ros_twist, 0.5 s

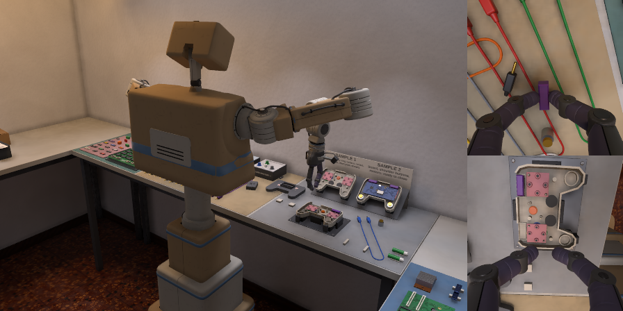R 323 -314 142, 0 0 -100, -100 2 0, 15, tips 0 -16 146, 0 16 147. L 368 506 41, 0 1 -100, 37 93 1, 9, tips 0 12 146, 0 -14 147. Base. Camera -980 -937 793, 74 58 -35, 61 -79 0

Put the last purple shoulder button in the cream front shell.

right_twist: {linear: {x: 0.000, y: -0.002, z: -0.001}, angular: {x: 0.00, y: 0.00, z: 0.00}}
right_gripper: {position: 0.015}
right_thumb: {thumb_x: 0.000, thumb_y: 0.000, thumb_z: 0.000}
right_index: {index_x: 0.000, index_y: 0.000, index_z: 0.000}
left_twist: {linear: {x: 0.040, y: -0.269, z: 0.026}, angular: {x: -0.01, y: 0.00, z: -0.35}}
left_gripper: {position: 0.000}
left_thumb: {thumb_x: 0.000, thumb_y: 0.000, thumb_z: 0.000}
left_index: {index_x: 0.000, index_y: 0.000, index_z: 0.000}
cmd_vel: {linear: {x: 0.000, y: 0.000}, angular: {z: 0.000}}
